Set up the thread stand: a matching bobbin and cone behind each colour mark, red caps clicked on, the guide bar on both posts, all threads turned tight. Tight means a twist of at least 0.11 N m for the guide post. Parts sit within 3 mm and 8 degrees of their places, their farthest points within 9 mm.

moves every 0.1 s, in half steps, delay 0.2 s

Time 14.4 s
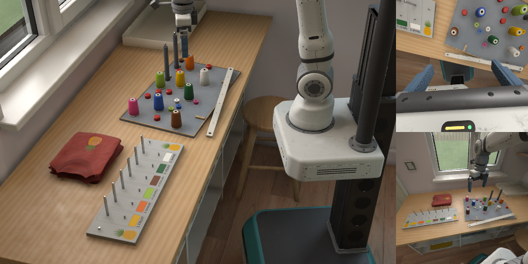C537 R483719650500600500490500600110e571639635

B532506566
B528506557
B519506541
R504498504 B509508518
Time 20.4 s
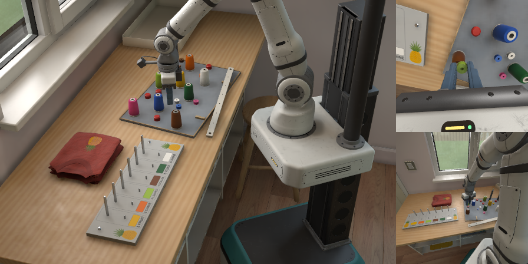C537 R470766643500600500495500600020e537644632

R476514386498512500500
R480518386500514500500
R482518386500514500500
R480518386498512500500
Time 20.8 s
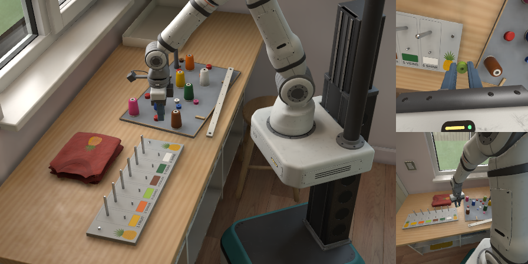C537 R465768620500600500504500600020e531647624

R478514386498512502500
R474514388498514502500
R472514388498514500500
R472518390498512500500
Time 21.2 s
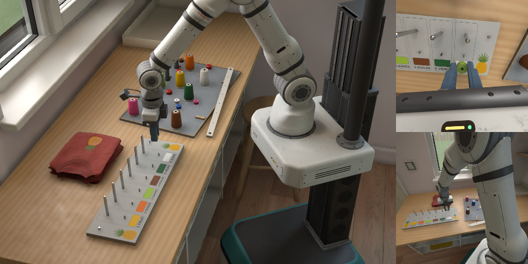C537 R461772597500600500514500599020e526651614

R472520392498512500500
R475528398498512500500
R479534410500512500500
R485534433
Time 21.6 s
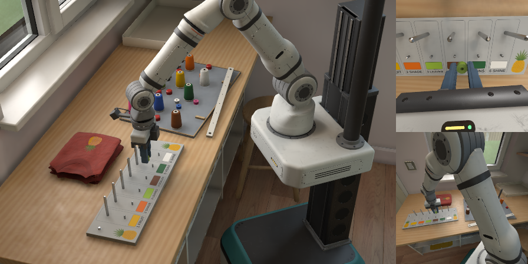C537 R455775574500600500523500597020e519658602

R489528453498504502500
R494516475
hold
hold
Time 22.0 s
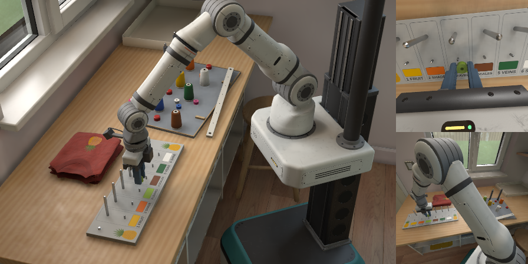C537 R452782561500600500527500596020e514663595

hold
hold
R498514502502500500500
R496528502504500498500
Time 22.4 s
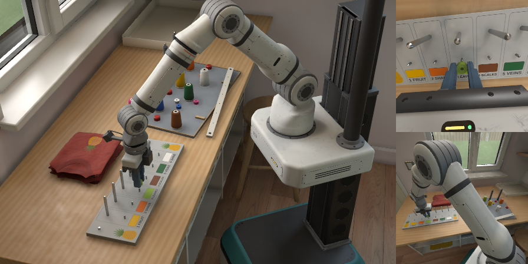C537 R452782561500600499528501596020e514663596

R498532500
R498524500
R502518502
R500516502
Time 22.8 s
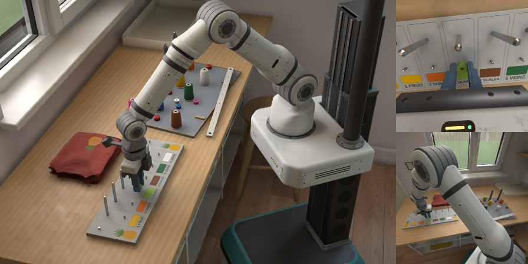C537 R451788561501600501528499596020e511667594

R500510500
hold
hold
R500500500500500500512
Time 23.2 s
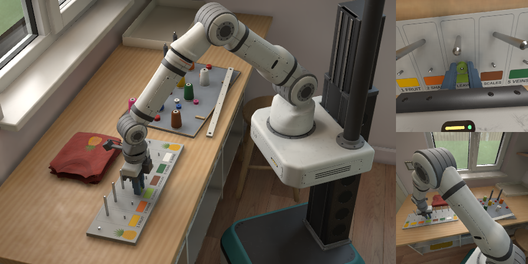C537 R451790561501600501528499596020e511668593

hold
hold
hold
hold
hold
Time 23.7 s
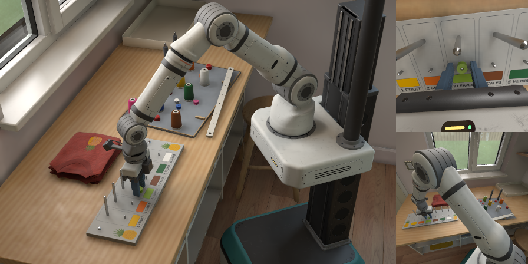C537 R451790561501600501528499596032e511668593

R502488504
R503466508498504502500
R508450529498512502500
R518446559498524500500
R526456586500534500500
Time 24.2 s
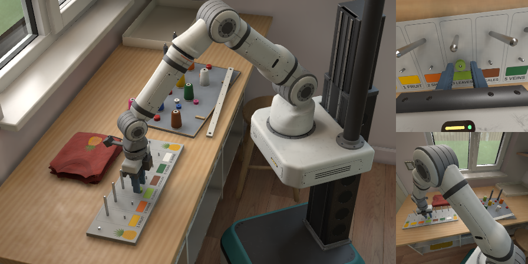C537 R452784564500600500531500595032e514664596

R529466602500538500500
R530476611500540500500
R530480614500540500500
R532482615502538500500
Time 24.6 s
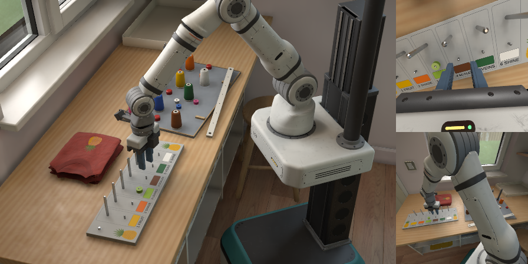C537 R457777583500600499554501584032e521655608

R532480613502538498500
R530482614500538498500
R527484616500538500500
R527486616502538500500
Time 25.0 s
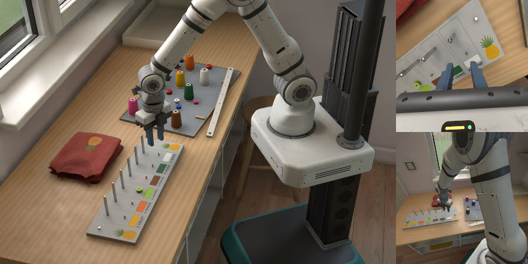C537 R464773607500600499575500566032e528648619

R526488614502540500500
R523490616502540500500
R523492616502538500500
R523492616502538498500
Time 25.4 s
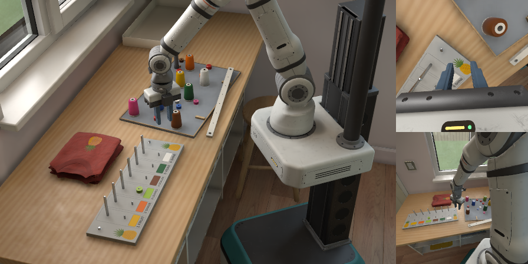C537 R469770631500600500591501542032e534645629

R523494616500538498500
R523496616500538500500
R525496616502538500500
R525494616502540500500
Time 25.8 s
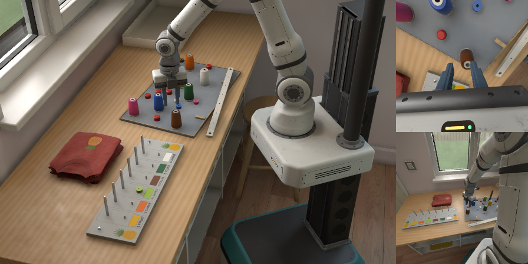C537 R474769655500600499599500516032e538644638

R523492618502540500500
R523492618502538500500
R525492618502538498500
R525494618500538498500
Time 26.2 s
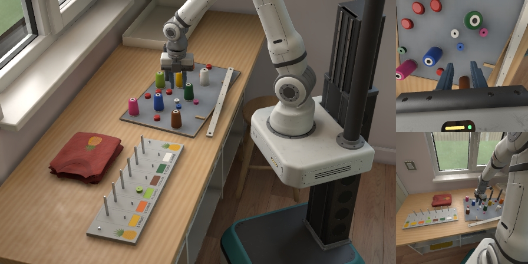C537 R480768678499600500599501488032e539645647

R525496618500538500500
R523502616502538500500
R523510616502538498500
R518526610502538498500
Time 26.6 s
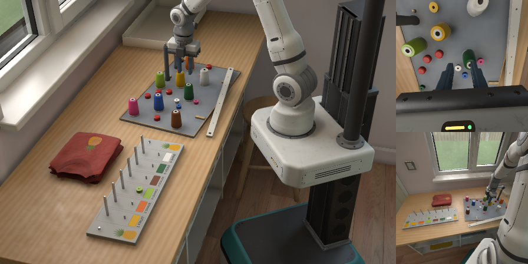C537 R485767702500600499592500461032e539648657

R509542601502540500500
R492558582502538500500
R474570558502534500500
R463568533500526500500
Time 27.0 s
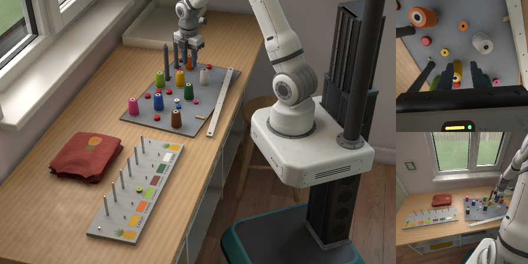C537 R487775723500600500578500437032e535656671

R463552513500514500500
R472532502
hold
R496502500
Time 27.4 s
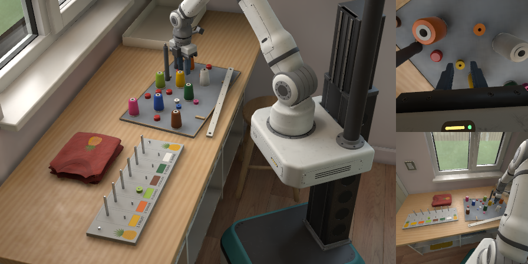C537 R480786727501600499569499428032e527664678

hold
hold
R498516498502502500500
R498528496502502502500
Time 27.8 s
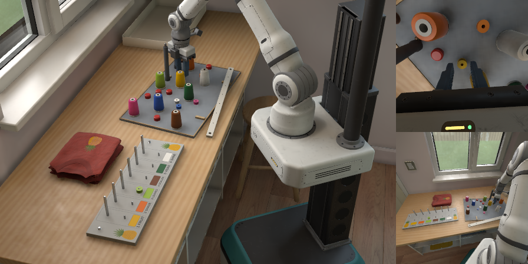C537 R480786727500600500570500428032e527665678

R498530496
R500518500
R500508500
hold
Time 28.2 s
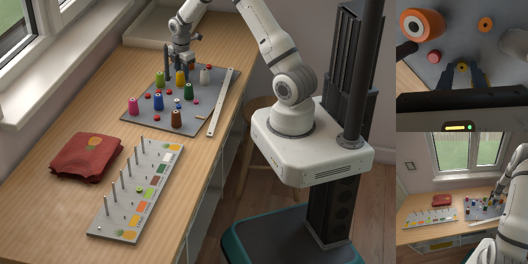C537 R479791727500600501569501428032e525667679

hold
R500500500500500500486
hold
hold
hold
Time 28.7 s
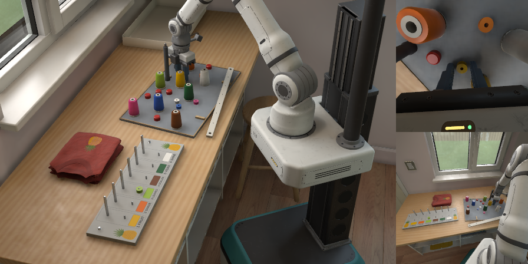C537 R479792727500600501569501428022e525667680

R500500500500500500496
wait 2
R514470501500496500500
R528440500498490498500
R543414487498482498500
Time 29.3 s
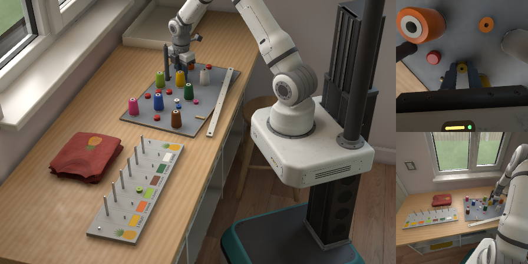C537 R480790727500600501570501428020e526666679

R548412469500476500500
R533426438500474500500
R509444408500474500500
R486466391500474498500
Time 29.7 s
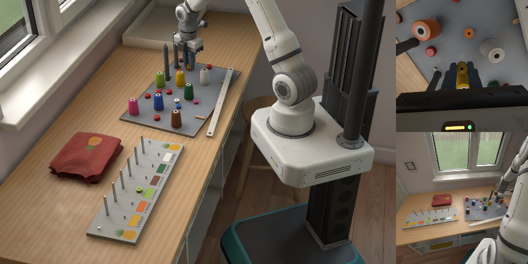C537 R488773721499600501580501440020e536654669

R474478386498476498500
R468486385498476500500
R464492387498474500500
R464496385498474500500
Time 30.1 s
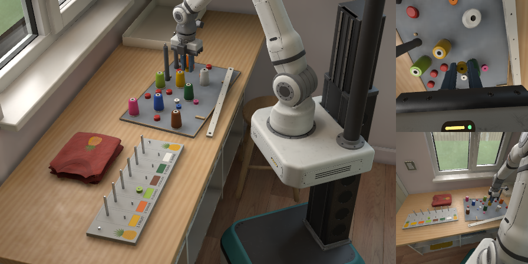C537 R484768698500600501589500455020e539647655

R464498385498476500500
R466500385500476500500
R466502385500474502500
R471504384498474502500
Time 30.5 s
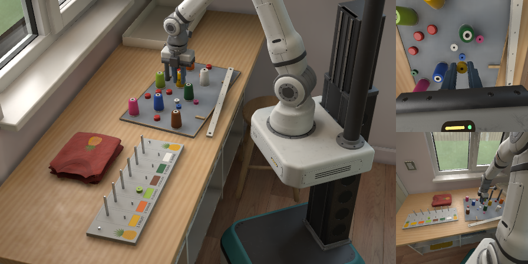C537 R477767674501600501596500472020e539645645

R473506384498474500500
R475506384498474500500
R475508382498474500500
R477508382498476500500
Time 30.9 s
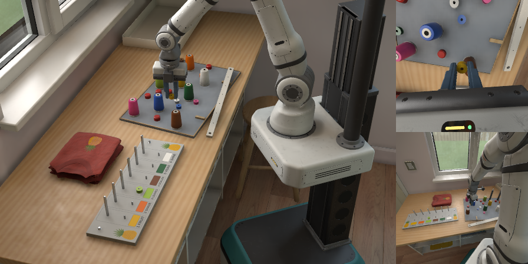C537 R472768650500600501600500491020e537645636

R477508382498476500500
R477508382498474500500
R477508382498474502500
R475508382500476502500
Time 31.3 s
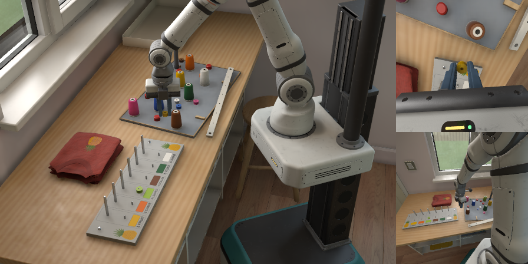C537 R467769626501600501600499509020e533646627

R473508382500476500500
R471506384498474500500
R469508383498474500500
R469506383498474500500
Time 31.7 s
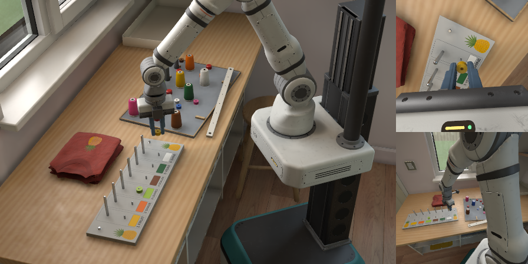C537 R462771602500600501596500527020e528649617

R467508383498474500500
R468508385498476500500
R468510385500476500500
R468512385500474500500
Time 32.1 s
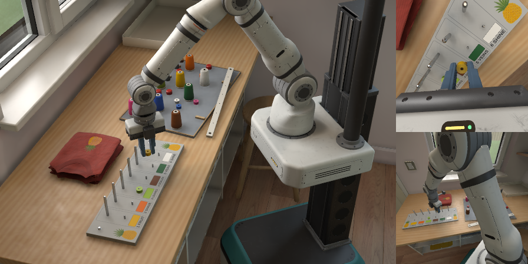C537 R456772578500600500590500544020e522655606

R468514385498474502500
R468516387498474502500
R470520389498476500500
R472528396500476500500
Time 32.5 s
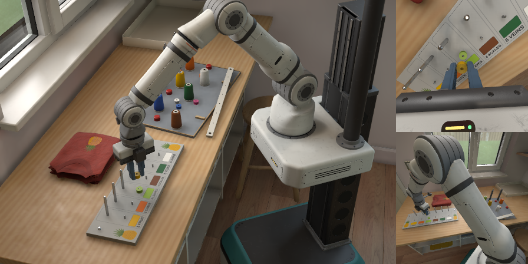C537 R449775555500600500580500560020e515664593

R475534406500478500500
R481534428498486502500
R487530453498494502500
R494516477
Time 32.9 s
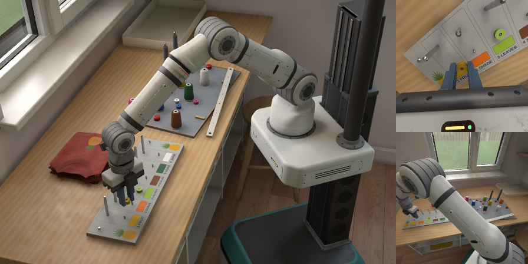C537 R444782535500600501571499571020e509676582

R499506492500498500500
hold
hold
R500504502
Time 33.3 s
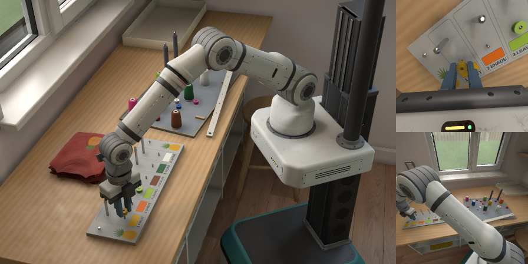C537 R443784532500600500570500572020e508679580

R500512502498502500500
R500518502
R500520502
R500518502
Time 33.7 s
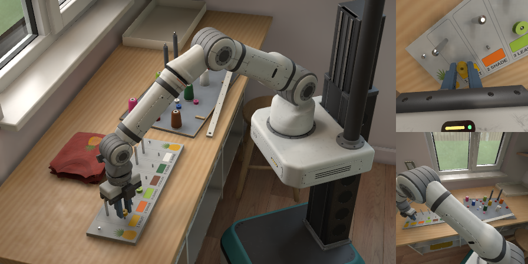C537 R443786532500600499570500571020e508679580

R500516500
R502510500
hold
hold
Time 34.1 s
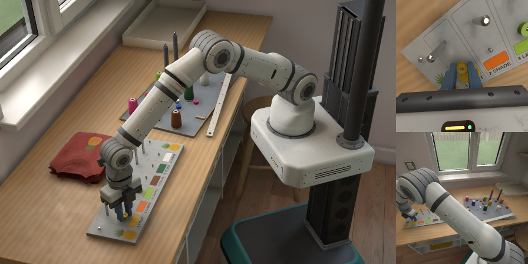C537 R443790532500600499570500571020e507681579

hold
R500498502500498500512
hold
R500500500500500500500
hold
R500500500
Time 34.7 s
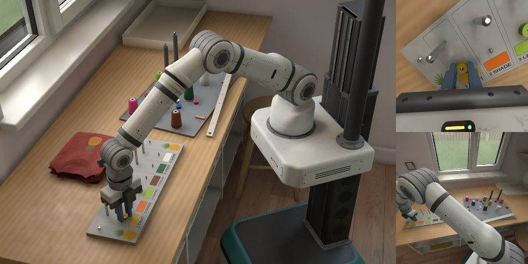C537 R443789532500600499570501572024e507681579

hold
R502488504
R503468508
R506452529500498500500
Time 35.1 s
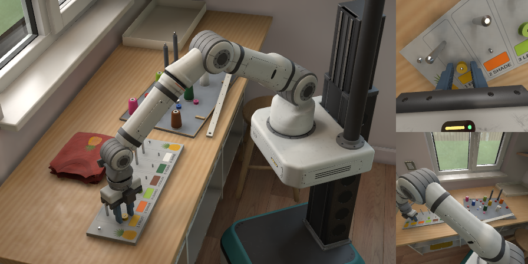C537 R443789533500600499570501571032e507681579

R512448559502496500500
R518456586500494500500
R525468600500494500500
R526480608500494498500
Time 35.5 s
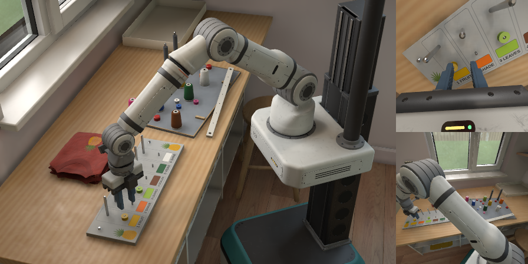C537 R445779543500600499568501573032e511671587

R528484612502494498500
R530486613502494500500
R532486611500494500500
R532486611500494500500
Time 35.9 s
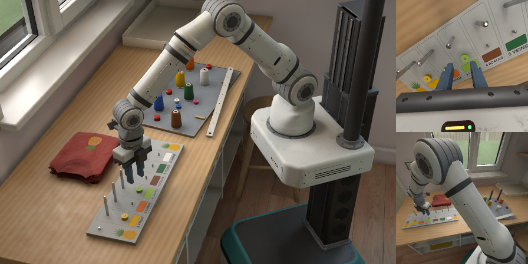C537 R451776566500600500565500576032e517660599

R530486611502494498500
R530486611502494500500
R532488611502494500500
R532490611500494500500
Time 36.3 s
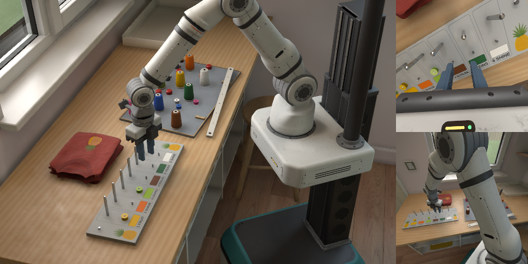C537 R458773589500600499561501579032e523652611

R530490611500494498500
R528490610502494498500
R528492610502494500500
R528494610502494500500
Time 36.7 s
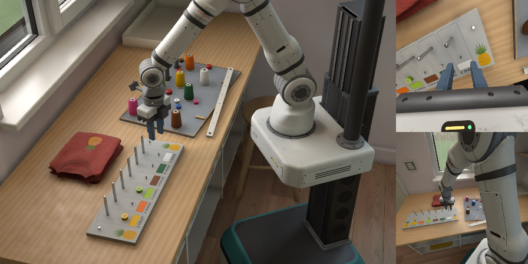C537 R464771612500600499558501581032e530648622

R530494613502494500500
R528494612502494500500
R528494612502494500500
R526494612502494498500
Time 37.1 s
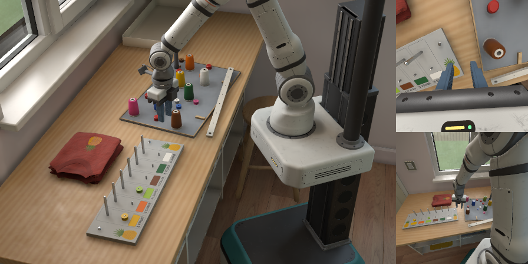C537 R470770635500600499554501584032e535645631

R528494612502494498500
R528492612500494500500
R528492612500494500500
R528492612502494500500
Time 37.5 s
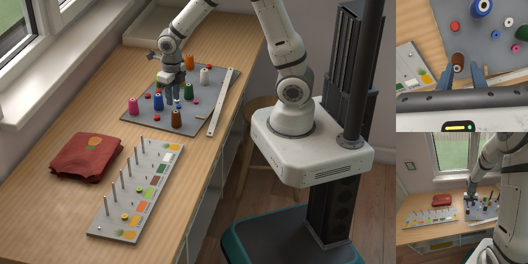C537 R476769658500600499551501586032e539644639

R528492612502492498500
R526492614
R526494614502494500500
R526498614502494500500
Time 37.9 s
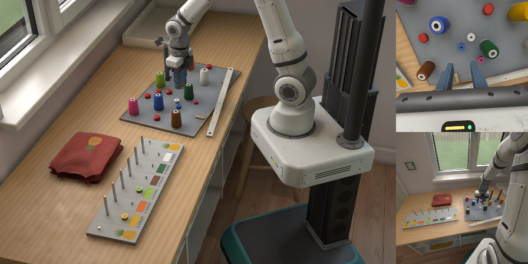C537 R482767681500600499547501589032e540645647

R526502612502494500500
R524510612502494498500
R522518612502494498500
R522530608500494500500
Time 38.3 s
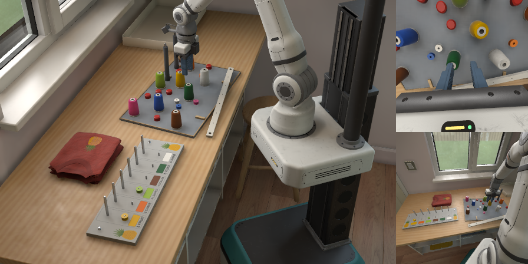C537 R487767704500600499543501590032e540648658

R522544604500494500500
R527556592502494500500
R531564572502494500500
R535560547502496500500
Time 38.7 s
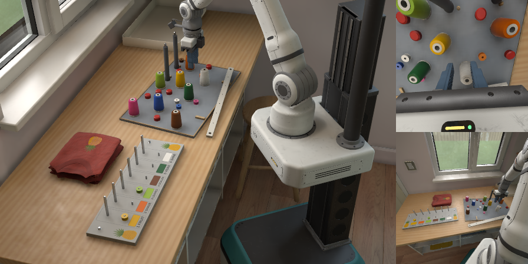C537 R492776725500600499538501592032e537655672

R534548523
R526528506502498500500
R512512499
hold
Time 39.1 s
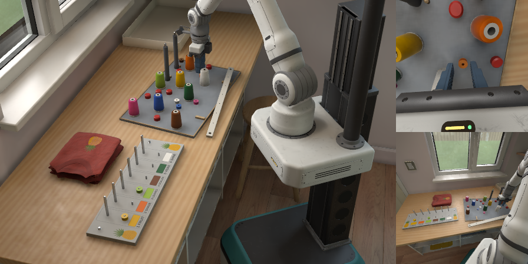C537 R499786731500600500536500593032e537660680

hold
hold
R500514500
R498528500498502498500
R498528500
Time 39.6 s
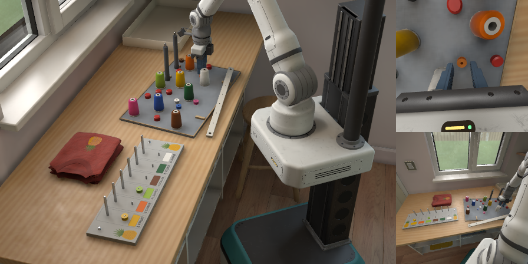C537 R499787731500600500536500593032e536660680

R498518500
hold
hold
hold
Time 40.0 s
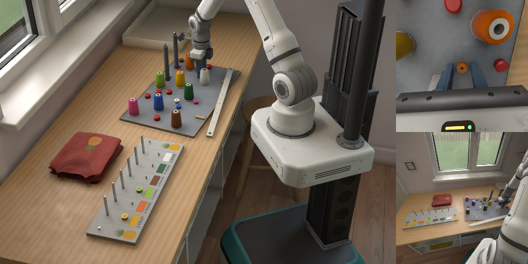C537 R499791731501600499537500593032e535663682

R500500500500500500486
hold
hold
hold
hold
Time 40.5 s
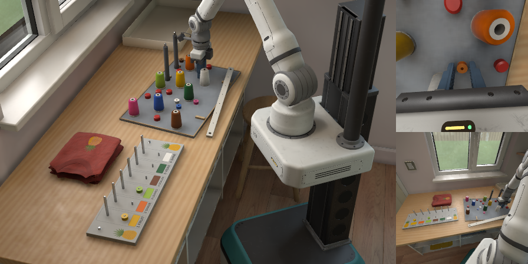C537 R499791731501600499537500593020e535663682

R500500500500500500496
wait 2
R492472499
R480442497502500500500
R461418485
R450416470500498500500
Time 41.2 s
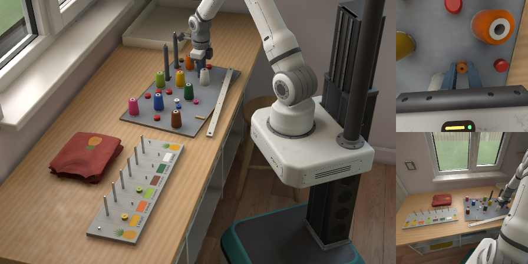C537 R498788731501600499537500593019e536660679

R448426446
R453440424500498500500
R463458405
R474474396500498502500
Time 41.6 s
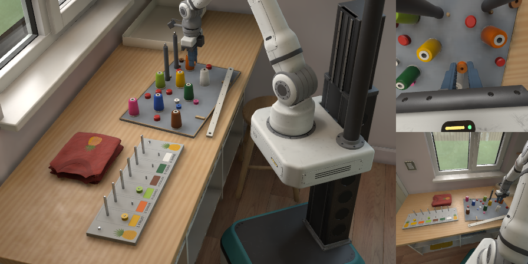C537 R488772723501600500536500593019e536654668

R480486390
R484490387498498500500
R484494387498498500500
R484498389
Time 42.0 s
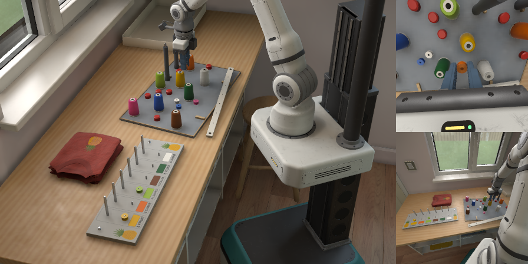C537 R483767702500600501535499594019e538648655

R484502389
R482504388498498500500
R478504388
R476504390500498500500
